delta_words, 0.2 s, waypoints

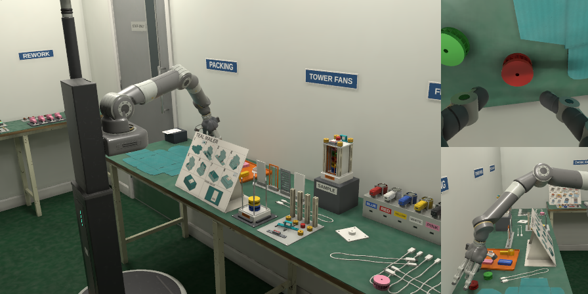R -55 797 2550, 28 95 11, -41 1 91, 63, tips 0 -44 175, 30 124 157, 0 42 178, -30 125 157. Base. Camera 881, -1 31 95, 100 4 0

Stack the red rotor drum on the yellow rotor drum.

R right 1 down 7 away 1 tipaway 1 open 1t500500500i500500500m500500500r500500500 B500500500
